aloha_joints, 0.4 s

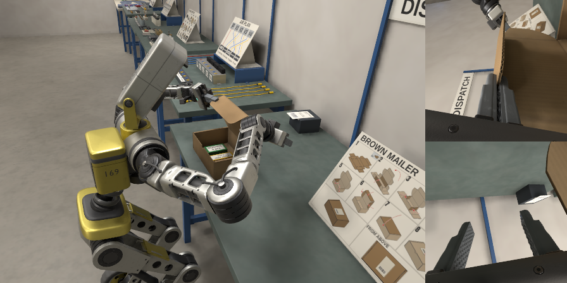R joints 131 71 -109 123 -100 51 40, 490 -219 197, 77 32 -55, -37 93 1, 61. L joints 77 76 -71 119 1 35 -17, 406 126 229, 21 -97 11, 37 -3 -93, 2. Torso joints 231. Base. Camera -143 -995 724, 38 79 -48, 91 -43 1
[1.340, 1.330, -1.234, 2.084, 0.022, 0.609, -0.301, 0.02, 2.294, 1.233, -1.908, 2.154, -1.752, 0.898, 0.697, 0.55, 0.231, 0.000, 0.000, 0.000]

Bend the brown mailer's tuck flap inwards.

[1.247, 1.286, -1.188, 2.035, 0.087, 0.647, -0.622, 0.00, 2.293, 1.236, -1.908, 2.157, -1.755, 0.897, 0.695, 0.55, 0.231, 0.000, 0.000, 0.000]
